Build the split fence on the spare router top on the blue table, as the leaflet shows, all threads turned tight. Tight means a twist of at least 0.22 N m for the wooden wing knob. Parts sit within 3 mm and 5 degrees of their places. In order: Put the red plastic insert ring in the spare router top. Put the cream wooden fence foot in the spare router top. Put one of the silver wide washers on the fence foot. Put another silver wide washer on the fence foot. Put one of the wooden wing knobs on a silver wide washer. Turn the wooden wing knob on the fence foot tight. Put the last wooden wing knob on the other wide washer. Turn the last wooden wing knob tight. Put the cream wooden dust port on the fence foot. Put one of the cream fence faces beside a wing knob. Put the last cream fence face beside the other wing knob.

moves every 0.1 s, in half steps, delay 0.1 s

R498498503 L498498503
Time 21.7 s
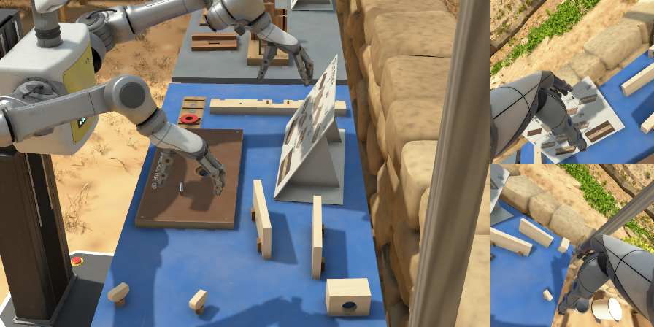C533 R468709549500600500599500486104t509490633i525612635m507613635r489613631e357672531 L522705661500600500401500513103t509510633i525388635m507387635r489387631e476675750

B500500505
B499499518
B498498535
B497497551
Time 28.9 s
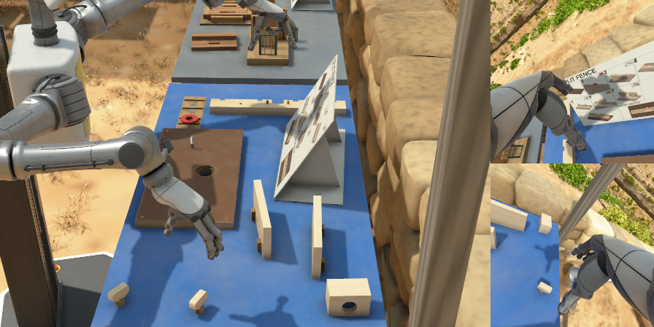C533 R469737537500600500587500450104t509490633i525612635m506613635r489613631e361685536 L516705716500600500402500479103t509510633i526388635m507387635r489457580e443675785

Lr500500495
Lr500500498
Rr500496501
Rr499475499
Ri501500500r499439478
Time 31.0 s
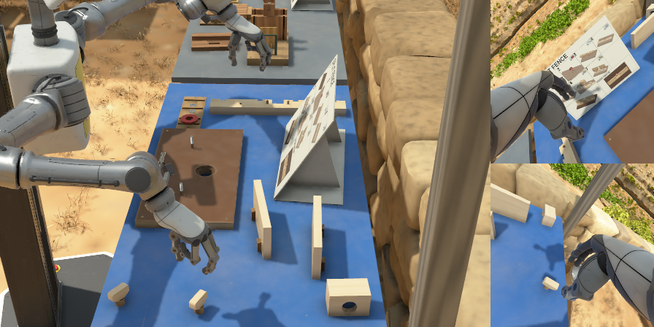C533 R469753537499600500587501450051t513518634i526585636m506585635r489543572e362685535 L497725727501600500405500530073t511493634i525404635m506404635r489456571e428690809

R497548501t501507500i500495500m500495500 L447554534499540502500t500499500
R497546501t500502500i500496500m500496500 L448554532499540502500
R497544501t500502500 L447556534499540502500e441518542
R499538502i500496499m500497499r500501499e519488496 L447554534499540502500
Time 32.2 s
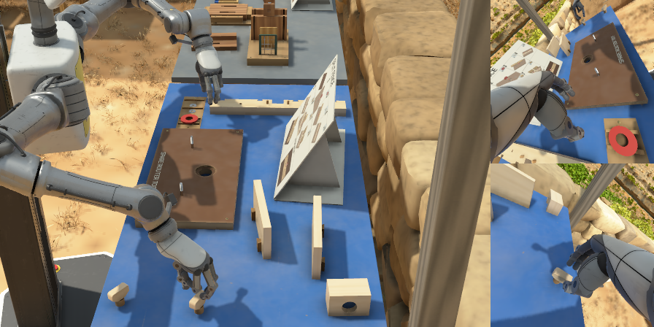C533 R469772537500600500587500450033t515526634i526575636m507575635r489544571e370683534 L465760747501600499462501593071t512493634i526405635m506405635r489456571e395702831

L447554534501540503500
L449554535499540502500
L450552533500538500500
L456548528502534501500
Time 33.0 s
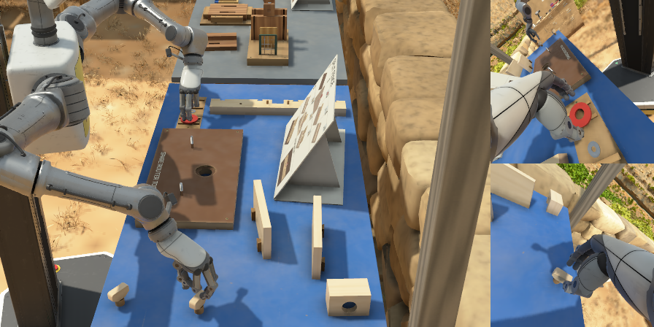C533 R469772537500600500587500450033t515526634i526575636m507575635r489544571e370683534 L449780757500600500505500600071t512493634i526405635m506405635r489456571e386708834

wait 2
L497498501
hold
L497498501
L496498502
hold
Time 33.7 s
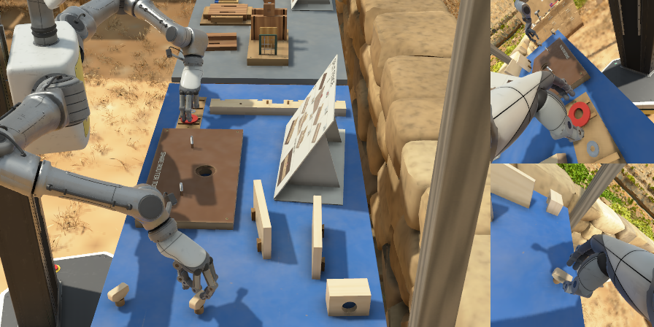C533 R469772537500600500587500450033t515526634i526575636m507575635r489544571e370683534 L449780757499600500505500600071t512493634i526405635m506405635r489456571e387708834

hold
L500510500
L500522500
L500528500
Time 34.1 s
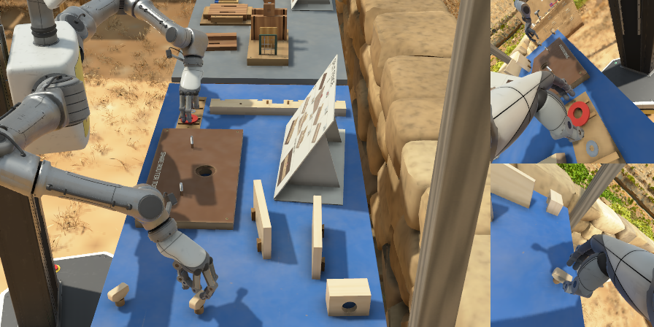C533 R469772537500600500587500450033t515526634i526575636m507575635r489544571e370683534 L449781757500600500505500600071t512493634i526405635m506405635r489456571e387709834

L500526500
L500516500
hold
hold
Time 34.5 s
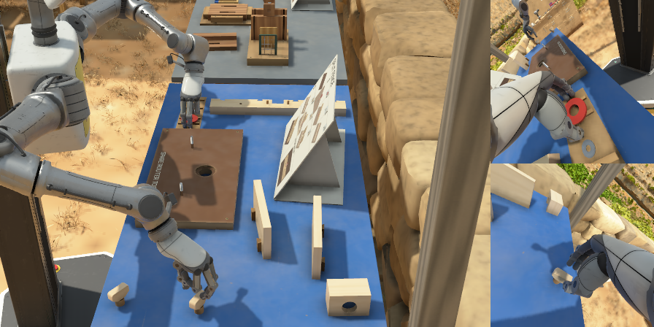C533 R469772537500600500587500450033t515526634i526575636m507575635r489544571e370683534 L449786757499600500505500600071t512493634i526405635m507405635r489456571e387712833

Lt500499500i500501500m500502500
Lt501495500i500505500m500505500
hold
Li500505500m500505500
Lt501496500i500505500m500505500
Lt501496500i500505500m500505500
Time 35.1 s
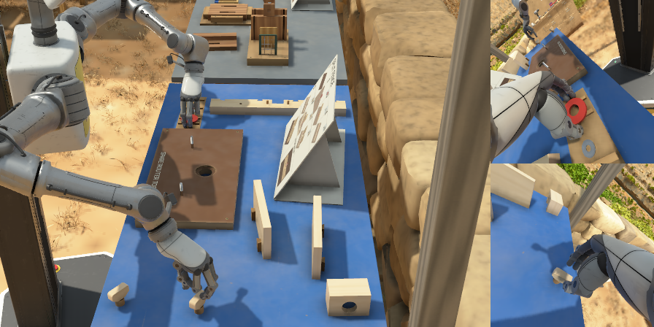C533 R469772537500600500587500450033t515526634i526575636m507575635r489544571e370683534 L449786757500600500505500600062t512488634i525410635m507409635r489456571e387712833

Lt501496500i500505500m500505500
Lt501496500i500505500m500505500
Lt501496500i500505500m500505500
Lt500501500i500505500m500505500
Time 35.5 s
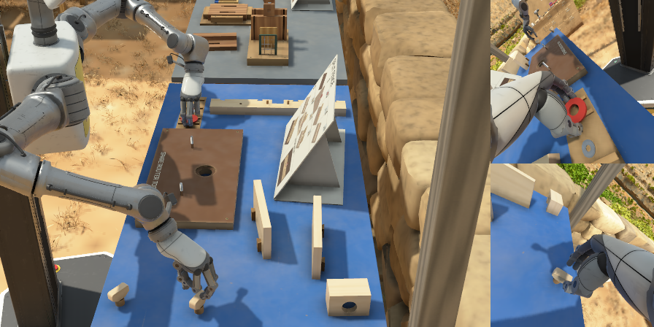C533 R469772537500600500587500450033t515526634i526575636m507575635r489544571e370683534 L449786757500600500505500600053t513484634i526415636m506415635r489456571e387712833

Lt500498500i500501500m500501500
Lt500493499i500502499m500501499r500500498
Lt501486499i500503499m500502499r500500497
Lt501487498i499504499m500504499r500500497
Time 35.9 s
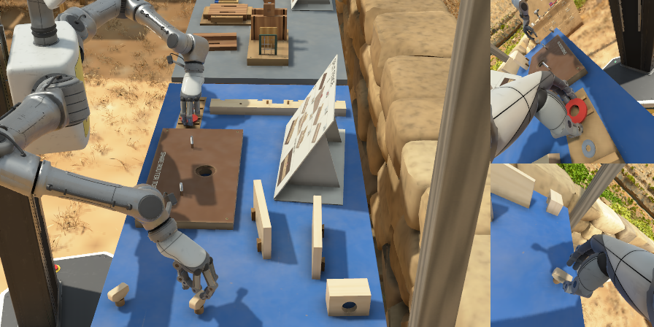C533 R469772537500600500587500450033t515526634i526575636m507575635r489544571e370683534 L449786757499600500505500600051t513485634i526417635m506417635r489456571e387712833

Lt501488499i499507500m500506499r500500497
Lt500489499r500500497
Lt500490499i499508499r500500497
Lt500489499r500500497
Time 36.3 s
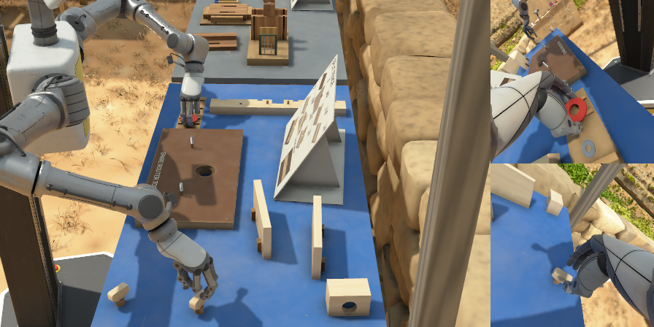C533 R469772537500600500587500450033t515526634i526575636m507575635r489544571e370683534 L449786757499600500505500600049t513482634i526417636m506417635r489456567e387712833

Lt501488498i499507499r500499497
L499496502t501488498i499506499r500499497
L499478502t501488498r500499497
L499458497500502500500t500488498r500499498e501476503
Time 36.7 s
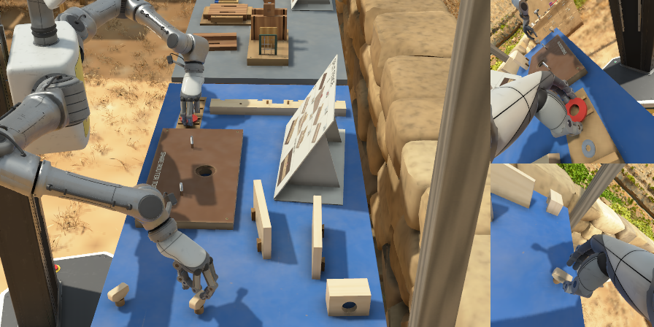C533 R469772537500600500587500450033t515526634i526575636m507575635r489544571e370683534 L449786757499600500505500600049t513483634i526417635m506417635r489456563e387712833

R497498501 L501442481500508500500t500488499e517472497
L506438460500518500500t500488499r500498499e538482490
L511448435500528500500t500488498e570498476
Re500500500 L515464415500536500500t500488498e592516462
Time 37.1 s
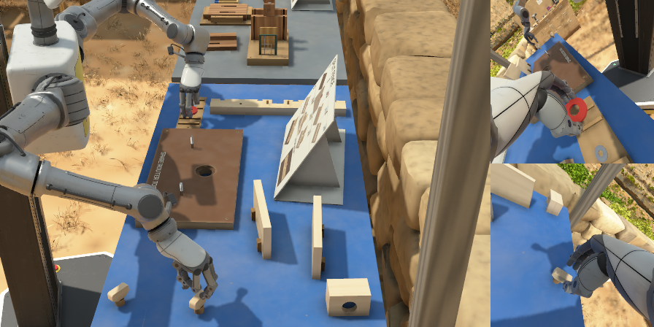C533 R469772537500600500587500450033t515526634i526575636m507575635r489544571e370683534 L450775753500600500511500599049t513483634i525417635m506417635r489454561e391707833

L517472405500540500500t500488498e605522451
L517472405500540500500t500488498
L516474407499540502500t500488498
L516472407500540500500t500488498
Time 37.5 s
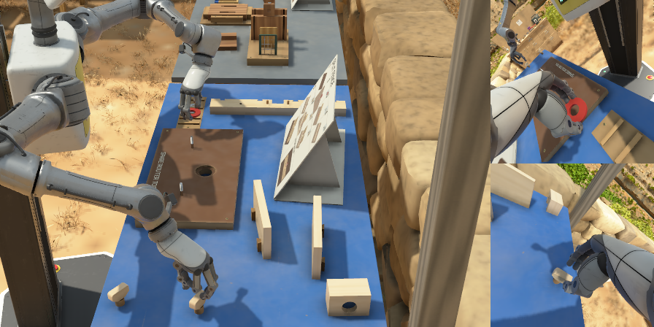C533 R469772537500600500587500450033t515526634i526575636m507575635r489544571e370682534 L454769734500600501538499593049t513482634i525417635m506417635r489453560e412710823

L516472407500538500500t500488499
L515474405500538500500t500488499e594500407
L517474405500540500500t500488499e590494399
L517472405498540499500t500488498e581492393
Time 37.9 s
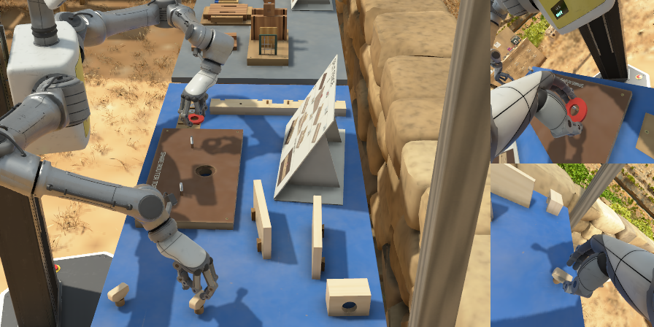C533 R469772537500600500587500450033t515526634i526575636m507575635r489544571e370683534 L458763715499600501563500578049t513483634i525417635m506417635r489453560e432712806

L516472407498538499500t500488498e572492389
L515474408500538500500t500488498e564488386
L515476408500540500500t500488498
L515484408500540500500t500488498
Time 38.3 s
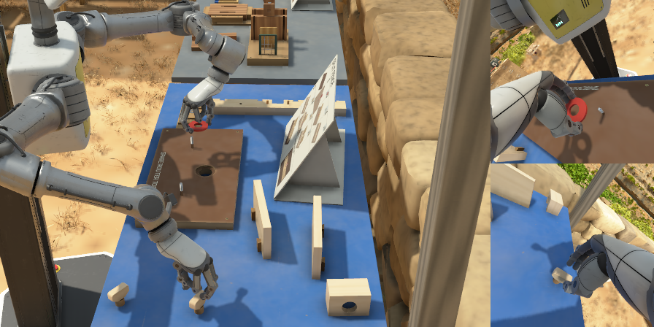C533 R469772537500600500587500450033t515526634i526575636m507575635r489544571e370683534 L462758694499600501582500557049t513482634i525417635m506417635r489453560e448710783

L513508419498534499500t500488498
L510534434499528497500t500488499
L507554459499518497500t500488499i500506499
L502560480499510497500t500488499e502530465
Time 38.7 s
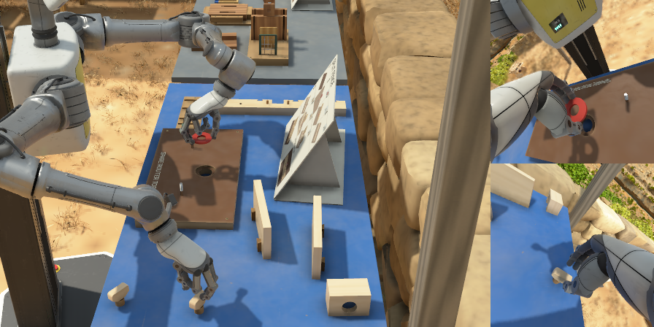C533 R469772536500600500587500450033t515526634i526575636m507575635r489544571e370683534 L466759677499600501594501534049t513482634i525417635m506417635r489453560e456711760

L499560494t500488498e499528484
L497556501t500488498
L499550502t499488498
L499538502t499488498
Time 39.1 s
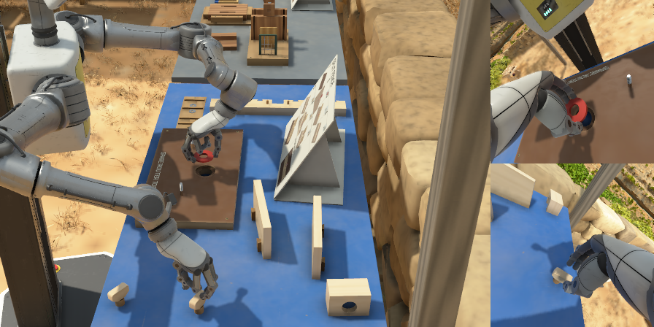C533 R469772537500600500587500450033t515526634i526575636m507575635r489544571e370683534 L466772674500600501596500529049t513482634i526417635m506417635r489453560e456718756

L497522501500500500500t499488498
Lt499488498
Lt499488498
Lt499488498
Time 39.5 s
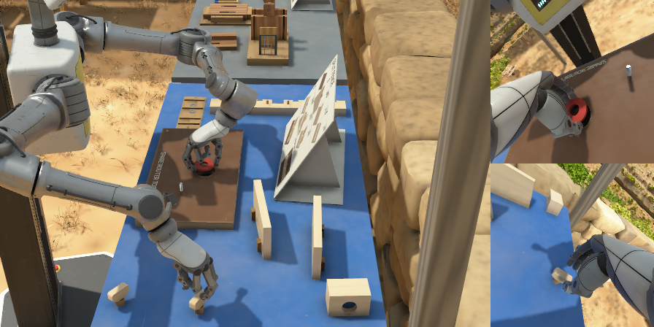C533 R469772537500600500587500450033t515526634i526575636m507575635r489544571e370683534 L466778674499600501596500529049t513482634i526417635m506417635r489453560e456721755

Lt499489498
Lt499489499
L498498503t499488499
L499498504t499488499
Lt500488498
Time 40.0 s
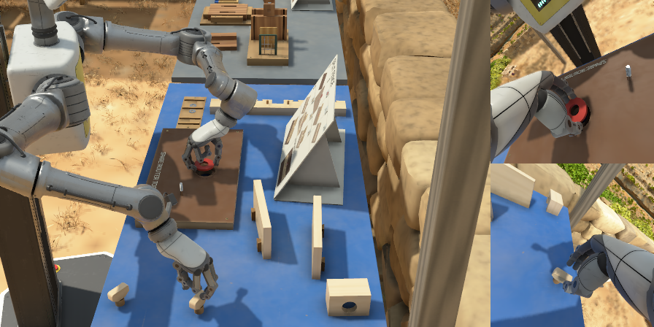C533 R469772537500600500587500450033t515526634i526575636m507575635r489544571e370683534 L466778674500600501596500529049t513483634i526417635m506417635r489453560e456721755

Lt500488498
L497498501t500488498
Lt499488498
L500500500t499488498
L502506501t499488498
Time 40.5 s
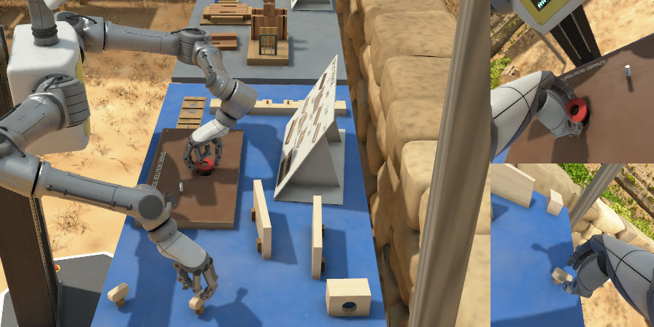C533 R469772537500600500587500450033t515526634i526575636m507575635r489544571e370683534 L466778674500600501596500529049t513482634i526417635m506417635r489453560e456721755

L503510499498500499500t499488498
L503512499t499488499
L503508499t499488499
Lt499488499
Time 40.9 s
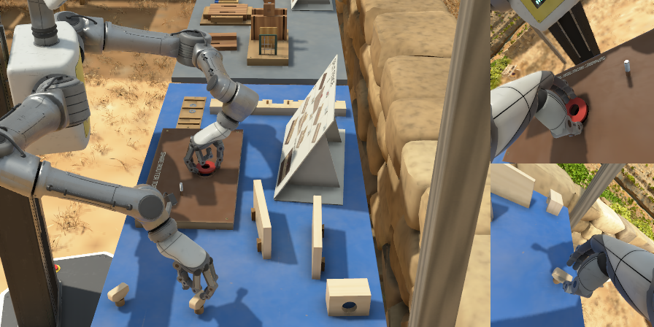C533 R469772537500600500587500450033t515526634i526575636m507575635r489544571e370683534 L467780674500600501596500529049t513483634i526417635m506417635r489453560e455722755

Lt499488498
Lt499488498
Lt499488498
Lt500494500i499503500m500503500
L499498502t500500501i500501500m500501500
Lt500501500i500499500m500499500
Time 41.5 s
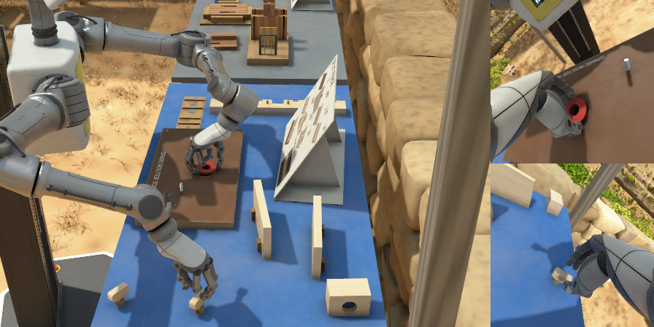C533 R469772537500600500587500450033t515526634i526575636m507575635r489544571e370683534 L468780674500600501596500529049t513483634i526417635m506417635r489453560e455723755

hold
L499498502t500500499i500499500m500499500
Lt500501500i500498500m500499500
L494498501t499505500i500495500m500495500
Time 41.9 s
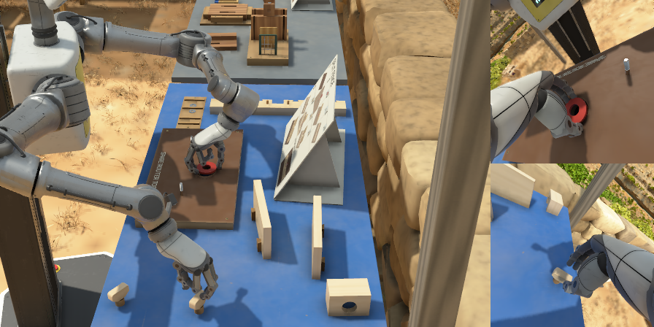C533 R469772537500600500587500450033t515526634i526575636m507575635r489544571e370683534 L468780674500600501596500529052t513485634i526416635m506416635r489453560e455723755

L487498498t499507500i500492500m500491500r500502505
L482498497t499507500i500491500m500491500
L481500496r500501506
L482500497r500501506
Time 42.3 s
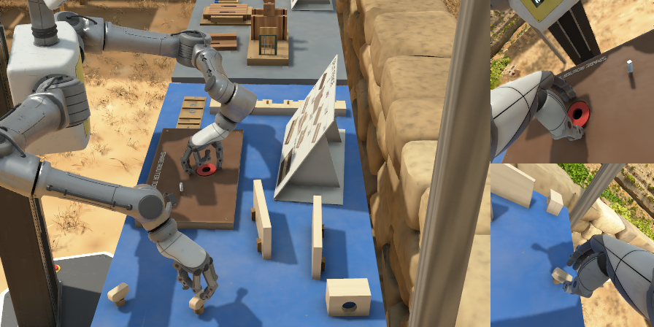C533 R469772537500600500587500450033t515526634i526575636m507575635r489544571e370683534 L466780673500600501596500529068t512492634i526407635m507407635r489455565e455723755

L482498497i499499500r500501505
L487498498m500498500r500501504
Lr500501502
L496500502499500502500
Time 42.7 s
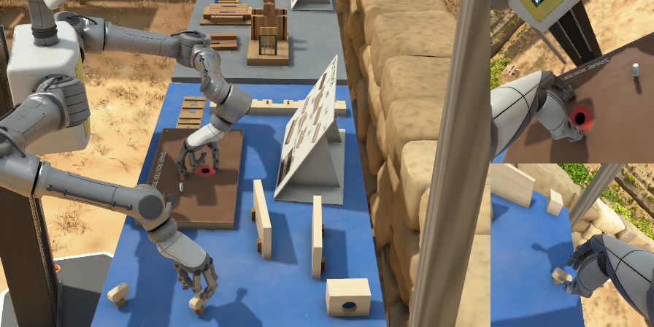C533 R469772537500600500587500450033t515526634i526575636m507575635r489544571e370683534 L463780672500600501596500529071t511493634i525405635m507405635r489456571e455723755

hold
hold
L501478503t500497500i500504500m500503500
L505460511500496500500t501494500i500507500m500507500e504472508
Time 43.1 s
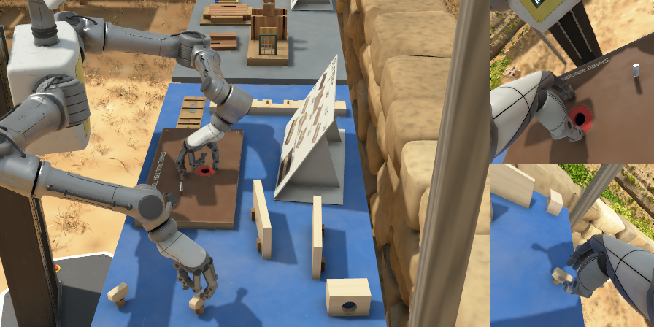C533 R469772537500600500587500450033t515526634i526575636m507575635r489544571e370683534 L463780672499600500596501529071t511493634i525405635m506405635r489457571e455724755

L521462539500486500500t502491500i500510500m500510500
L540476569500476500500t502489500i500511500m500511500
L552488590500470500500t500498500i500501500m500501500
L558492596500466500500t500494500i500503500m500503500r500500498
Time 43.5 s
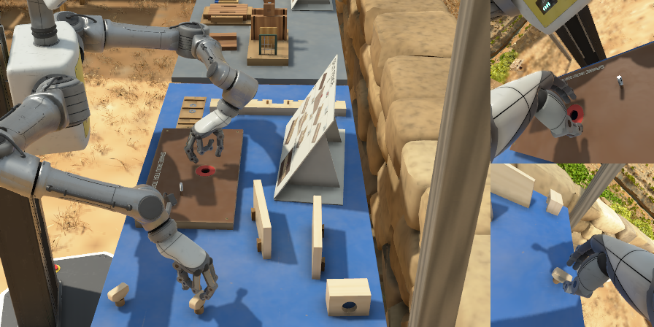C533 R469772537500600500587500450033t515526634i526575636m507575635r489544571e370683534 L469774682500600500591500541050t513483634i525417635m506416635r489457571e454719763

L556494598500466500500t500501500i500502500r499500500e476488576
L558492596500466500500t501496500m500505500r500500501
L558492596501466498500m500501500r500500501
L558492596501466498500t501492499i500503499m500503499r500499498
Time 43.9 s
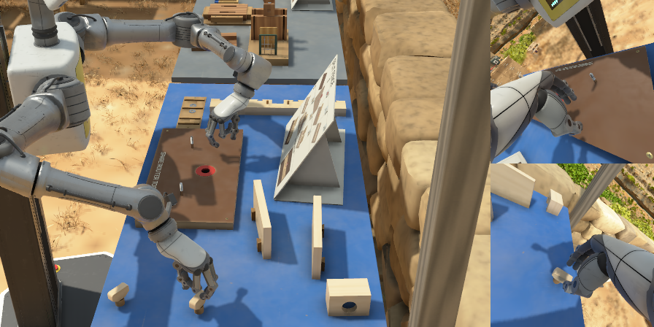C533 R469772537500600500587500450033t515526634i526575636m507575635r489544571e370683534 L481772702499600500578501562046t513481634i525419635m506418635r489457571e449718780

L556494598501466498500t500499500i500501500m500501500r500499500
L558494596500466500500t500497500i500502500m500502500
L558494596500466500500t500503501i500499501m500500501r500501501e482488533
L556494595501466498500t500502500
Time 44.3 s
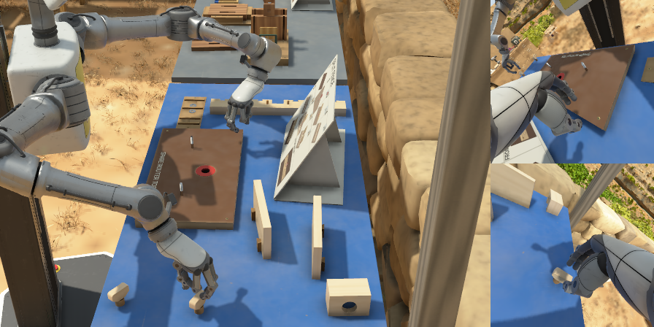C533 R469772537500600500587500450033t515526634i526575636m507575635r489544571e370683534 L494771723499600499560501580040t514477634i525420635m506420635r489456571e443717791

L556494595501466498500
L556494598501466498500
L556492598501468498500
L558494596501468498500
